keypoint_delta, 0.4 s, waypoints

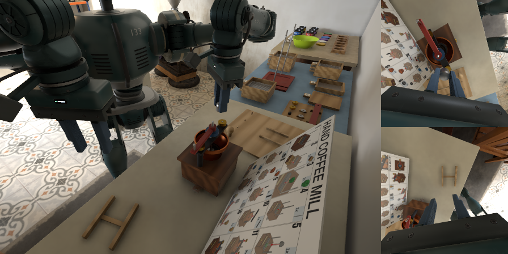R -181 240 255, -1 100 0, -100 -1 9, 40. L 75 267 436, 0 100 1, -25 -1 97, 23. Base. Camera 512, -1 62 79, 100 2 0

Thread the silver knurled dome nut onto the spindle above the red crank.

R500499500 L496505474504501477493500521 B500500500
